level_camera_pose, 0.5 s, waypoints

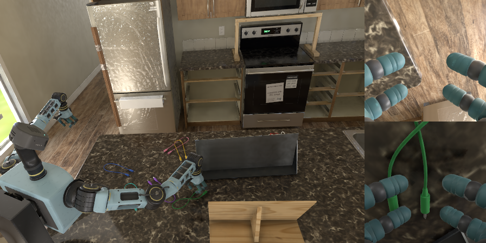R -17 1127 1029, -3 100 -2, -71 0 71, 29, tips 19 -23 109, 19 23 110, -19 23 110, -19 -23 110. L -849 926 1483, 0 100 -1, -91 0 42, 36, tips 19 26 111, 19 -26 110, -19 -26 110, -19 26 110. Base. Camera 1146, -5 54 84, 100 8 0
R496782507497600498429500571029t500500500i500500500m500500500r500500500 L288732621500600499409500542036t500500500i500500500m500500500r500500500 B500500500

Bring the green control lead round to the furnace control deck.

R496790508498600498429500570012t500509500i500491500m500491500r500509500 L288732621499600500409500542036i500499499 B501500500
